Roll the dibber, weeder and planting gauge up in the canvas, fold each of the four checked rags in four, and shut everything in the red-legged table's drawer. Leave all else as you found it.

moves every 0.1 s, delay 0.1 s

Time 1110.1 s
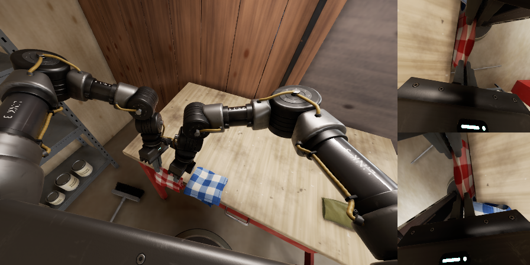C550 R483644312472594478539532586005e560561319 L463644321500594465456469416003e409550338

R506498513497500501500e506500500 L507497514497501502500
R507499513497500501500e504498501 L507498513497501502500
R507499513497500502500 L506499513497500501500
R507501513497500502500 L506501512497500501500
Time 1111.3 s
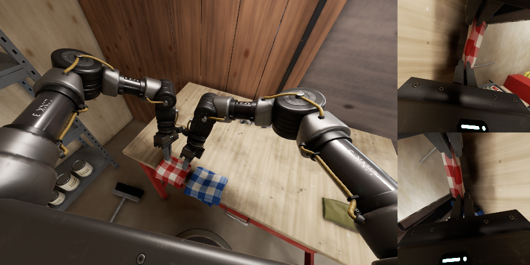C550 R489648326468590469537542583005e562564319 L469648335495590456458458420003e426552342

R503509506 L503509505
R503508505 L502508505
R503507504 L502507505
R502505503 L502505503
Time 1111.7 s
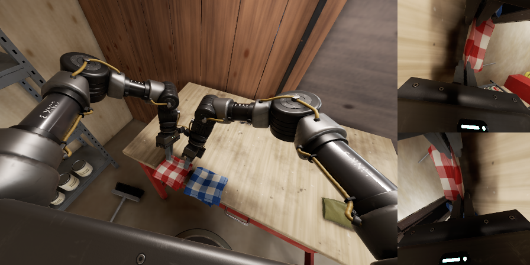C550 R490652328468590469537542583005e562566318 L470652338495590456458458420003e429555343

R501503502 L501503502
L500502501
hold
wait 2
R501501501
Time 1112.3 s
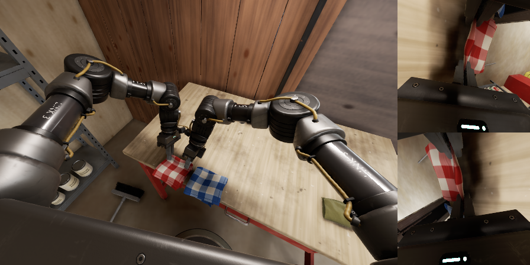C550 R490652328468590469537542583005e561566319 L471652338495589456458458420003e430555343

R501500502501500499500 L500501501501500499500
R501499503502500499500 L501500503503500498500
R501499503504500498505 L501500504505500498510
R502499504506500497500 L502500504506500498504
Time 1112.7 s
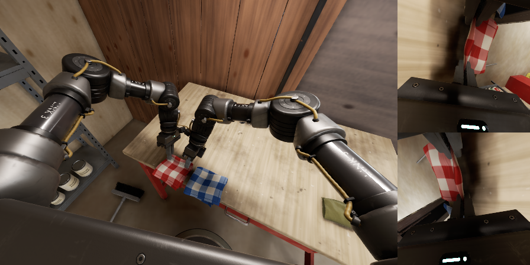C550 R491652329469591472538539584005e562565319 L471652339497591459457461418006e428554343

R502499504507500497507 L502500504507500497506
R502499504507501497500 L502499504508499496500
R502500503508501496507 L502499503508499496512
R502500503508501496500 L502499503508499496500
